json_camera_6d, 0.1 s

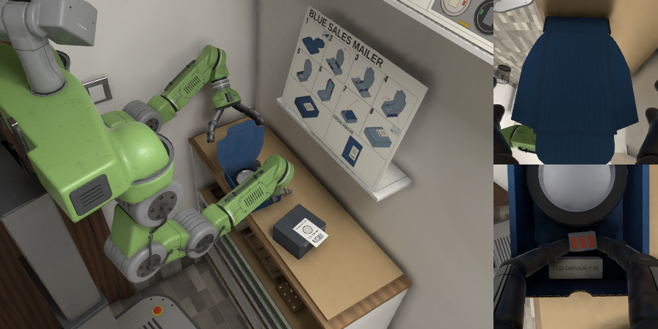R 42 116 1489, -18 39 91, 89 -33 32, 25, tips 17 -12 144, 18 29 150, -18 104 128, -18 -104 128. L -34 -104 1482, 31 94 13, 89 -33 31, 126, tips 19 91 136, 18 -91 136, -18 -91 135, -18 91 135. Base. Camera 2050, 0 -69 -73
{"right": {"position": [0.042, 0.116, 1.489], "rotation": [-0.420, -0.862, 0.284, 0.890, -0.330, 0.316], "gripper": 0.025, "thumb": [0.017, -0.012, 0.144], "index": [0.018, 0.029, 0.150], "middle": [-0.018, 0.104, 0.128], "ring": [-0.018, -0.104, 0.128]}, "left": {"position": [-0.034, -0.104, 1.482], "rotation": [-0.340, -0.022, 0.940, 0.888, -0.335, 0.314], "gripper": 0.126, "thumb": [0.019, 0.091, 0.136], "index": [0.018, -0.091, 0.136], "middle": [-0.018, -0.091, 0.135], "ring": [-0.018, 0.091, 0.135]}, "base": [0.000, 0.000, 0.000]}

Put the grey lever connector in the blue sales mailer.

{"right": {"position": [0.042, 0.116, 1.489], "rotation": [-0.420, -0.862, 0.284, 0.890, -0.330, 0.315], "gripper": 0.032, "thumb": [0.017, -0.017, 0.144], "index": [0.018, 0.032, 0.149], "middle": [-0.018, 0.104, 0.128], "ring": [-0.018, -0.104, 0.128]}, "left": {"position": [-0.034, -0.103, 1.482], "rotation": [-0.341, -0.021, 0.940, 0.889, -0.334, 0.315], "gripper": 0.126, "thumb": [0.019, 0.091, 0.136], "index": [0.018, -0.091, 0.136], "middle": [-0.018, -0.091, 0.135], "ring": [-0.018, 0.091, 0.135]}, "base": [0.000, 0.000, 0.000]}
